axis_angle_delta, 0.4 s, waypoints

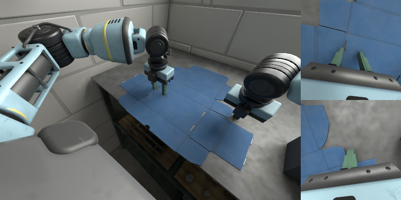R 603 -40 15, 37 -7 -93, -22 -98 -1, 0. L 554 261 16, 15 -1 -99, -11 -99 0, 44. Base. Head 37 44. Camera 209 49 342, 57 43 -70, 61 -80 0

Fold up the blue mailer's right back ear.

right position: -0.1 1.1 -0.3; rotation: -0.22 0.97 0.05 0.3; gripper: 0.0
left position: 0.0 0.0 -1.7; rotation: 0.19 0.97 -0.17 0.7
base: 0.0 0.0 0.0
